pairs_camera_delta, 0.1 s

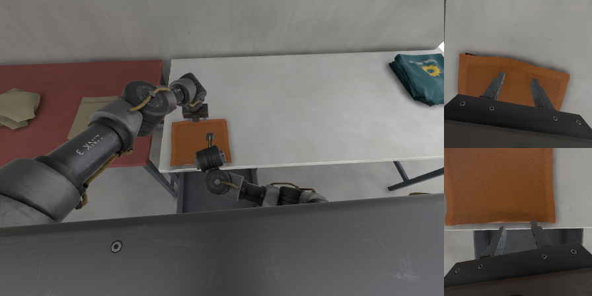R -48 58 789, -4 12 99, 97 -24 7, 51. L -117 -138 896, -1 25 97, 100 -5 3, 55. Base. Camera 1583, 0 -47 -88

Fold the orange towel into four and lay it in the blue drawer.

R: position x=-15 y=-8 z=+6 rotation rx=-1.9 ry=+0.7 rz=+2.6 | L: position x=+0 y=+2 z=+6 rotation rx=+0.4 ry=+0.0 rz=+0.0 | base forward=+0 left=+0 turn_left=+0.0
